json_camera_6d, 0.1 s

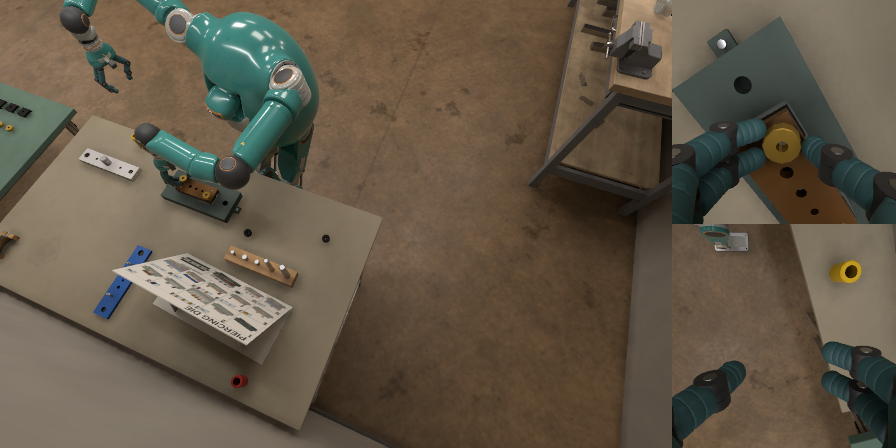R -773 -510 1243, 2 41 91, -61 73 -31, 53, tips 0 -36 145, 12 34 146, -12 34 146. L -543 -166 1226, 2 39 92, 83 -52 20, 25, tips 0 21 145, 12 -21 146, -12 -21 146. Base. Camera 1983, -2 -40 -92
{"right": {"position": [-0.773, -0.510, 1.243], "rotation": [0.794, 0.550, -0.259, -0.607, 0.729, -0.315], "gripper": 0.053, "thumb": [0.000, -0.036, 0.145], "index": [0.012, 0.034, 0.146], "middle": [-0.012, 0.034, 0.146]}, "left": {"position": [-0.543, -0.166, 1.226], "rotation": [-0.553, -0.760, 0.342, 0.833, -0.516, 0.199], "gripper": 0.025, "thumb": [0.000, 0.021, 0.145], "index": [0.012, -0.021, 0.146], "middle": [-0.012, -0.021, 0.146]}, "base": [0.000, 0.000, 0.000]}

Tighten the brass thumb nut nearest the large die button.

{"right": {"position": [-0.773, -0.510, 1.243], "rotation": [0.794, 0.550, -0.259, -0.607, 0.729, -0.315], "gripper": 0.053, "thumb": [0.000, -0.036, 0.145], "index": [0.012, 0.035, 0.146], "middle": [-0.012, 0.035, 0.146]}, "left": {"position": [-0.544, -0.166, 1.227], "rotation": [-0.891, -0.411, 0.193, 0.454, -0.822, 0.344], "gripper": 0.026, "thumb": [0.000, 0.022, 0.145], "index": [0.012, -0.022, 0.146], "middle": [-0.012, -0.021, 0.146]}, "base": [0.000, 0.000, 0.000]}
